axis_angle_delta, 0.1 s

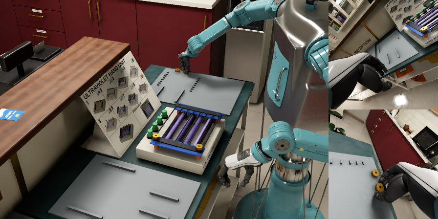R 435 -597 29, 0 0 -100, 28 -96 0, 32, tips 15 24 124, 23 71 125, 7 70 125. L 351 443 203, 0 0 -100, -99 17 0, 29, tips 15 -25 124, 23 -69 125, 7 -69 125. Base. Camera 568 1322 1070, 0 -83 -56, -100 2 -2

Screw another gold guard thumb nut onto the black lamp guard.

right position: 0.0 0.0 -0.5; rotation: -0.20 -0.98 0.00 0.2; gripper: 2.4; thumb: 0.0 0.4 0.0; index: 0.0 -0.3 0.0; middle: 0.0 -0.4 0.0
left position: 0.0 0.0 0.0; gripper: 3.0; thumb: 0.0 0.0 0.0; index: 0.0 0.1 0.0; middle: 0.0 0.0 0.0
base: 0.0 0.0 0.0
